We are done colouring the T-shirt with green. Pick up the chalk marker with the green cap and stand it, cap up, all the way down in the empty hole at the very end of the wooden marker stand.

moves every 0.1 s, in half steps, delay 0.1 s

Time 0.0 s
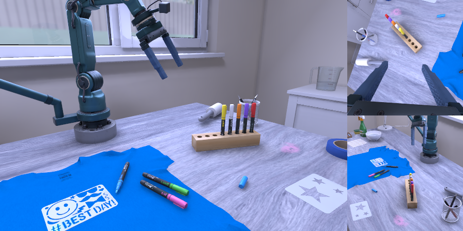C517 R499516418549587505446534423080

hold
R499502488506512501500
R495506470514528505496
R492510455527556508500
R489512451539582511495
R489514449547604514500
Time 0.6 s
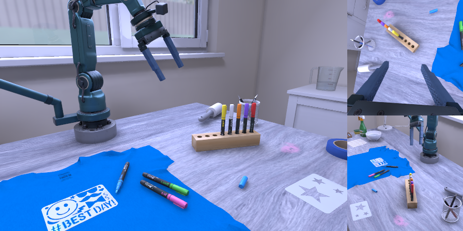C517 R498518412547588504428541444074

R489516451551616513500
R489518451551620513500
R489520451549622514496
R489520449549624512500
R489522449547626512500
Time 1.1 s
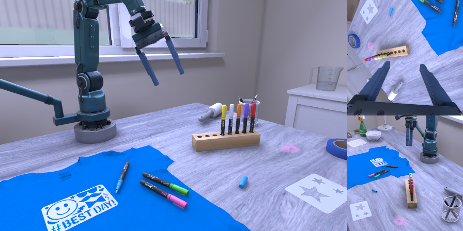C517 R496521402539592500413537532070

R489524451545626510500
R489526451545628510495
R489528451543628508500
R489528451541628508500
R491530451537628509500
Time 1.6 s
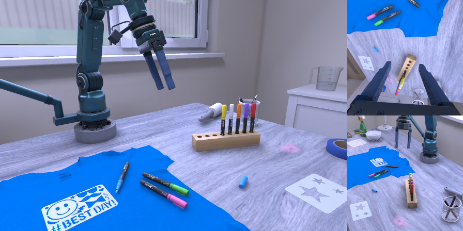C517 R493527392532595498474511596065

R492530453537630509496
R492532453535630509500
R490532455533630507500
R493526463525606506500
R496516478514566503500
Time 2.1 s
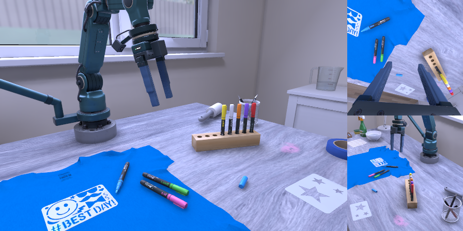C517 R492533382523597497559489580061

hold
hold
hold
R500500500500500500500
R500502496502510502497
R499512484510546503497
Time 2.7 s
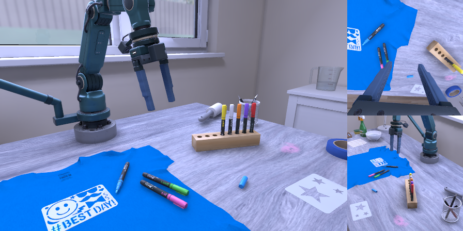C517 R492534381522597496569487572061

R495524470518586504500
R493534463523614506500
R492536461523628506497
R494538460521632506500
R495538462521634506500
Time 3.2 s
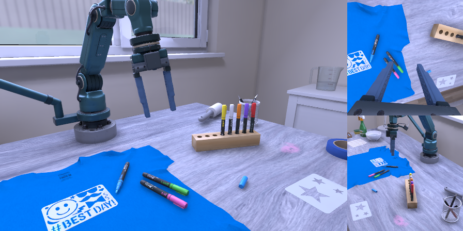C517 R490539375516599497598484513055

R495540462519634506500
R495540464517634509496
R497540466515634509500
R497540468513634509500
R499540470511634509500
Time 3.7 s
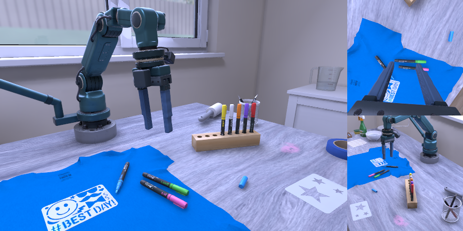C517 R490547367508600498568493427051

R499542472509634509495
R500542476507634509500
R500544478505632510500
R502548478503618510500
R506552479501598508496
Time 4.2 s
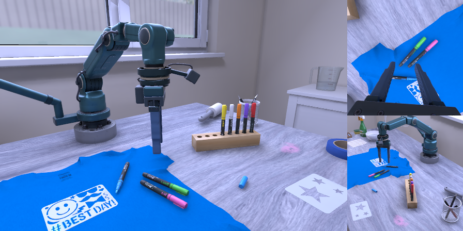C517 R489556362500600501480501402046

R508552481501564506500
R507546487
R505530491
hold
hold
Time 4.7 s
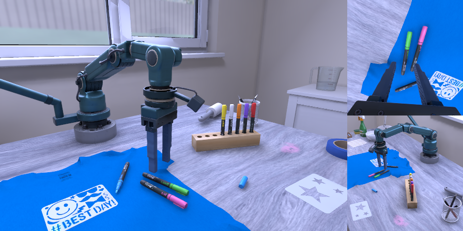C517 R491565359497600502447500415042

hold
R502502500500500500479
R504512498
R506524495
R507538493
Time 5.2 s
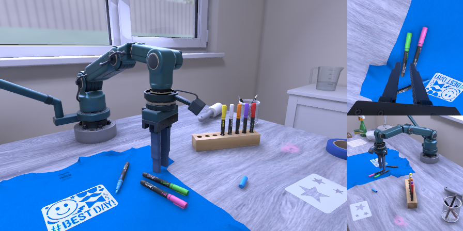C517 R491567359497600502447500415021

R509546493
R509544493
R510536495
R506524495
R504514498
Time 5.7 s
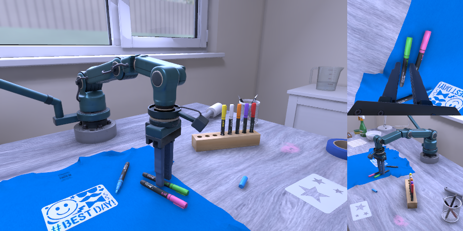C517 R493575358497600502447500415021

hold
R502504500
hold
hold
hold
R500500500500502500479
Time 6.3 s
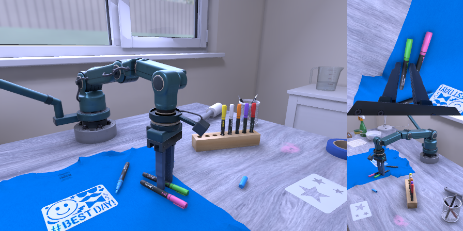C517 R493576357497600502447500415021

hold
hold
hold
hold
hold
hold
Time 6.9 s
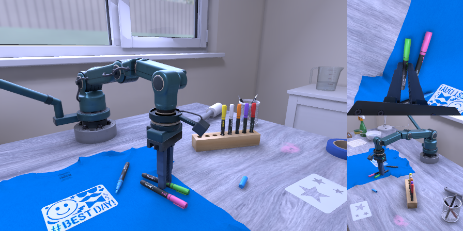C517 R493576357497600502446500416011

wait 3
R502472504500498498500
R507446509499496494500
R512432517499492484500
R512436523498488476500
R512442527497484470500
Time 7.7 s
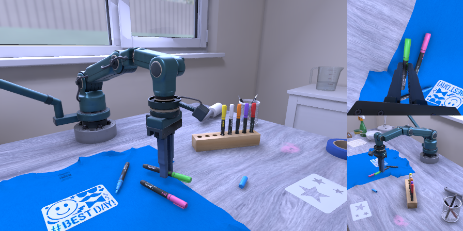C517 R495567360504600501450503414011

R519440536498480460500
R524436546499476450500
R531436557499472442500
R534440567498470438500
R539446573496468436500
